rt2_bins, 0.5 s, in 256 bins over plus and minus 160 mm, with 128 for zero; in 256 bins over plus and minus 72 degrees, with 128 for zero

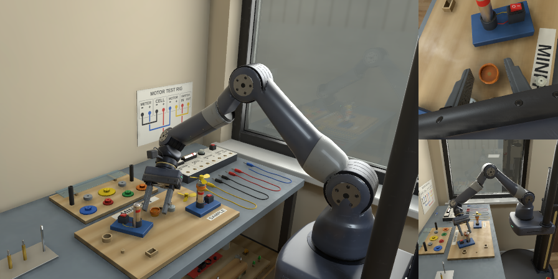R 531 216 36, -33 64 -69, 89 45 -1, 49. Base. Camera -148 860 586, 57 -75 -33, -78 -62 6

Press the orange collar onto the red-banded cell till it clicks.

0 128 128 128 129 128 128 255 128 128 128
